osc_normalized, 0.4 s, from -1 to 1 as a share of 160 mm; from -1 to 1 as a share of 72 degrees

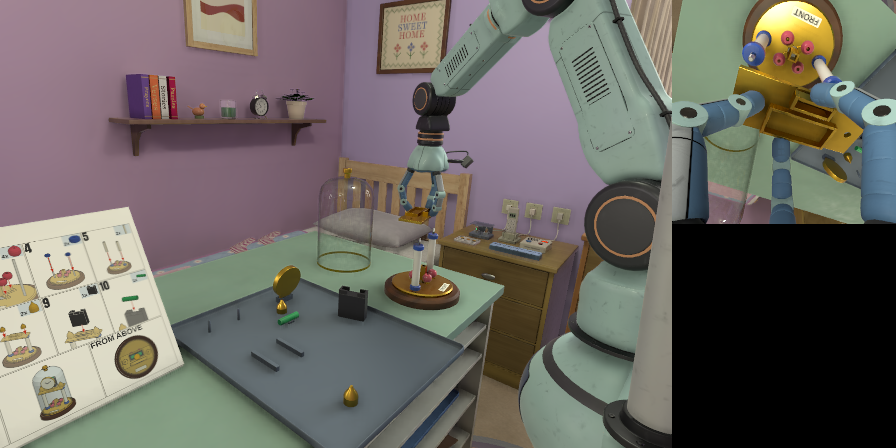R 447 -177 1071, 0 -1 -100, -9 100 -1, 49, tips 0 -27 145, 31 15 147, -32 15 147. Base. Camera -68 681 1298, 66 -70 -27, -72 -69 3

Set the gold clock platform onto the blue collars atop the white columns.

[0.020, -0.067, -0.043, 0.004, 0.001, -0.011, 0.56, 0.000, -0.015, 0.000, 0.016, 0.010, 0.005, -0.009, 0.008, 0.005, 0.000, 0.000, 0.000]
